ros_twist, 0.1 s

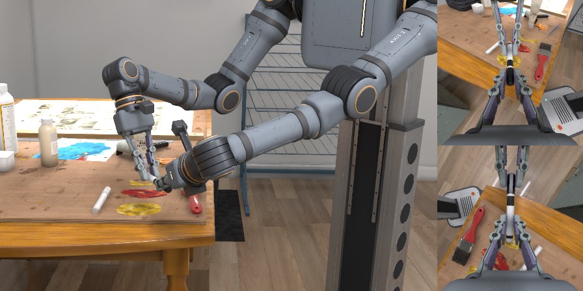R 533 -217 114, 2 44 -90, 97 -23 -9, 13. L 554 -131 116, -24 -83 -50, -97 24 7, 15. Camera 1278 704 524, -70 -66 -28, -69 72 2

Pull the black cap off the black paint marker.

right_twist: {linear: {x: 0.002, y: 0.001, z: 0.004}, angular: {x: 0.00, y: 0.00, z: 0.00}}
right_gripper: {position: 0.006}
left_twist: {linear: {x: 0.014, y: 0.047, z: 0.002}, angular: {x: 0.00, y: 0.00, z: 0.00}}
left_gripper: {position: 0.000}
